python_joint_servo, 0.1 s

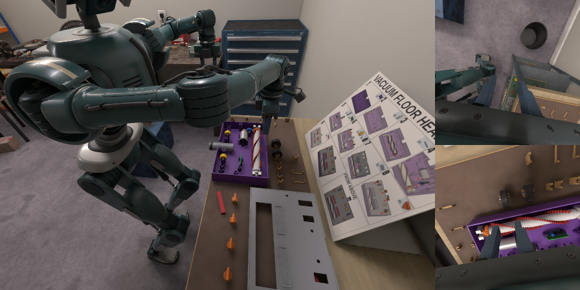R joints 96 3 -101 68 -80 83 -115, 507 35 96, 0 0 -100, -1 -100 0, 27. L joints 118 95 -100 140 -79 103 -45, 260 346 165, 0 1 -100, 100 0 0, 40. Torso joints 354. Base. Camera 430 -528 507, -13 74 -66, 99 14 -4
right.servo_j([1.678, 0.050, -1.759, 1.186, -1.398, 1.442, -2.012])
right.gripper.move(0.027)
left.servo_j([2.052, 1.667, -1.750, 2.437, -1.373, 1.804, -0.779])
left.gripper.move(0.040)
torso.move(0.354)
base.move(0.000, 0.000, 0.000)

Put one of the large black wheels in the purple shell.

right.servo_j([1.641, -0.008, -1.764, 0.989, -1.409, 1.445, -2.149])
right.gripper.move(0.028)
